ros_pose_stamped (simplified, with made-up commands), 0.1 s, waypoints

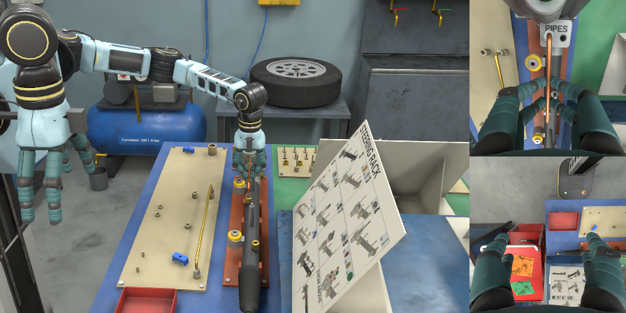R 308 -362 411, 0 0 -100, 0 100 0, 112, tips 19 -66 131, 19 66 131, -19 66 131, -19 -66 131. L 568 189 128, 0 2 -100, 100 1 0, 1, tips 19 9 130, 19 -8 130, -19 -8 130, -19 9 130. Base. Camera 594 -893 757, -5 88 -47, 100 6 0
right_pose: {position: {x: 0.3083, y: -0.3619, z: 0.4109}, orientation: {x: 0.000, y: -1.000, z: -0.001, w: 0.001}}
right_gripper: {position: 0.1117}
right_thumb: {thumb_x: 0.0186, thumb_y: -0.0658, thumb_z: 0.1312}
right_index: {index_x: 0.0186, index_y: 0.0657, index_z: 0.1312}
right_middle: {middle_x: -0.0186, middle_y: 0.0657, middle_z: 0.1312}
right_ring: {ring_x: -0.0186, ring_y: -0.0657, ring_z: 0.1312}
left_pose: {position: {x: 0.5679, y: 0.1889, z: 0.1280}, orientation: {x: -0.702, y: -0.712, z: -0.007, w: 0.005}}
left_gripper: {position: 0.0013}
left_thumb: {thumb_x: 0.0185, thumb_y: 0.0094, thumb_z: 0.1299}
left_index: {index_x: 0.0186, index_y: -0.0081, index_z: 0.1299}
left_middle: {middle_x: -0.0186, middle_y: -0.0083, middle_z: 0.1303}
left_ring: {ring_x: -0.0186, ring_y: 0.0088, ring_z: 0.1303}
base: {forward: 0.0000, left: 0.0000, turn_left: 0.000}

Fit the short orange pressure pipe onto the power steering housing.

right_pose: {position: {x: 0.3081, y: -0.3613, z: 0.4111}, orientation: {x: 0.000, y: -1.000, z: -0.001, w: 0.000}}
left_pose: {position: {x: 0.5686, y: 0.1890, z: 0.1414}, orientation: {x: -0.705, y: -0.710, z: -0.002, w: 0.001}}
left_gripper: {position: 0.0000}
left_thumb: {thumb_x: 0.0185, thumb_y: 0.0105, thumb_z: 0.1299}
left_index: {index_x: 0.0186, index_y: -0.0092, index_z: 0.1299}
left_middle: {middle_x: -0.0186, middle_y: -0.0094, middle_z: 0.1303}
left_ring: {ring_x: -0.0186, ring_y: 0.0099, ring_z: 0.1303}
base: {forward: 0.0001, left: -0.0004, turn_left: 0.000}
